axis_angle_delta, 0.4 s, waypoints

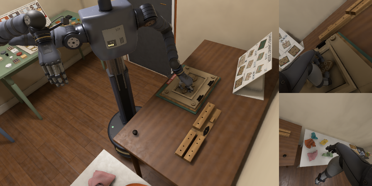R 400 -300 563, 0 0 -100, 100 0 0, 96, tips 15 -12 123, 21 106 124, 4 106 125, -13 107 122, -28 104 102. L 303 381 26, 1 -1 -100, -86 -51 0, 20, tips 17 -23 106, 17 -70 107, 7 -45 63, -11 -43 56, -22 -42 51. Base. Camera 1104 -182 1052, -66 18 -72, 38 92 -11

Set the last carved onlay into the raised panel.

right position: 0.0 0.0 0.0; thumb: 0.0 0.0 0.0
left position: 0.0 0.0 0.0; rotation: 0.05 1.00 0.01 0.1; gripper: 2.1; thumb: 0.0 0.2 0.0; index: 0.0 -0.1 0.0; middle: 0.0 0.0 0.0; ring: 0.0 0.0 0.0; little: 0.1 0.1 0.1
base: 0.0 0.0 0.0
